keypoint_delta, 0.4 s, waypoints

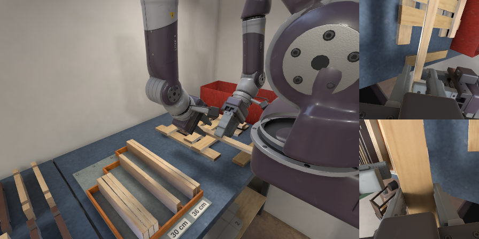R 134 313 508, -50 71 -49, 50 70 51, 46. L 72 281 508, 49 71 50, 50 -70 51, 28. Base. Camera 456, -1 44 90, 100 2 0

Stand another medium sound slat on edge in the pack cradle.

R500500499505506505495492494 L511516511500499500501499500 B500500500
